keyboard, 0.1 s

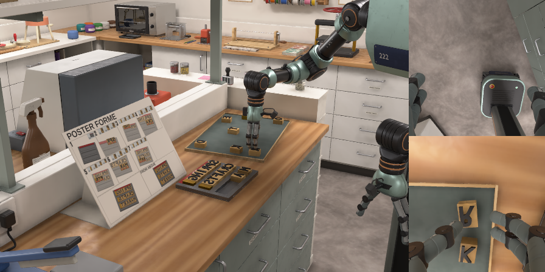R 187 695 1748, 0 100 0, -29 0 -96, 35, tips 0 -27 146, 12 25 147, -12 25 147. L 448 653 1091, 0 100 0, -53 0 85, 126, tips 0 75 145, 12 -74 147, -12 -74 147. Base. Camera 760, 0 36 93, 100 0 0

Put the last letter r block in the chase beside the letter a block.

R> d1 w3 x1
